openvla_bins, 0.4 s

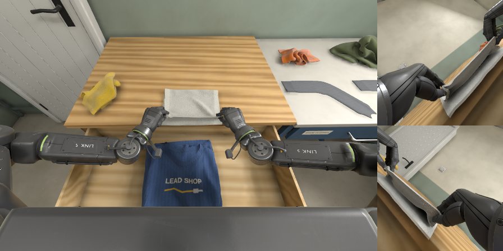R 121 -40 569, -30 -21 93, -28 -92 -29, 0, tips 14 31 105, 19 42 106, 2 39 106, -11 38 102, -24 39 92. L -90 -42 571, 30 -20 93, -27 92 29, 0, tips 12 -34 104, 18 -47 107, 4 -40 104, -11 -39 103, -23 -40 92. Base. Head 0 57. Camera 637, 0 -54 -84

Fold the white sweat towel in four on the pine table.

128 143 127 132 127 129 0 128 128 128 128 128 128 128 128 128 128 128 128 128 128 128 126 143 126 133 129 127 0 128 128 128 128 128 128 128 128 128 128 128 128 128 128 128 128 128 128 128 128
